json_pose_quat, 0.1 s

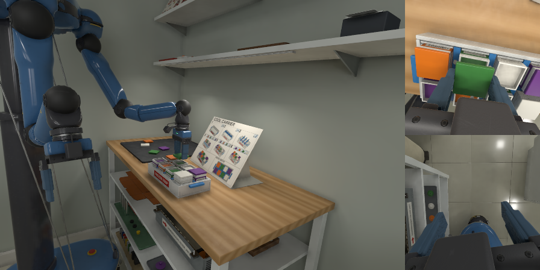R 309 -488 966, 20 -24 -95, -76 -65 0, 94. L 563 13 912, 0 1 -100, 51 -86 0, 57. Base. Camera 563 -1026 1232, 9 97 -20, 99 -8 6
{"right": {"position": [0.309, -0.488, 0.966], "rotation": [0.067, 0.896, -0.416, 0.141], "gripper": 0.094}, "left": {"position": [0.563, 0.013, 0.912], "rotation": [0.003, -0.964, -0.267, -0.001], "gripper": 0.057}, "base": [0.000, 0.000, 0.000]}

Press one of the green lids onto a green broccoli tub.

{"left": {"position": [0.563, 0.014, 0.912], "rotation": [0.002, -0.964, -0.268, -0.001], "gripper": 0.047}}
